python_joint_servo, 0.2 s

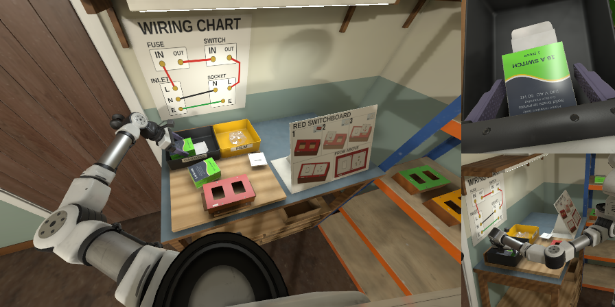R joints -70 81 84 82 67 76 65, 795 157 79, 19 -58 -79, -96 -29 -1, 100. Torso joints 660. Base. Camera 249 -9 600, 67 -8 -74, -12 -99 0
arm.servo_j([-1.223, 1.408, 1.472, 1.434, 1.164, 1.332, 1.137])
arm.gripper.move(0.100)
torso.move(0.660)
base.move(0.000, 0.000, 0.000)

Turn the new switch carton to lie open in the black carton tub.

arm.servo_j([-1.221, 1.403, 1.476, 1.434, 1.169, 1.327, 1.137])
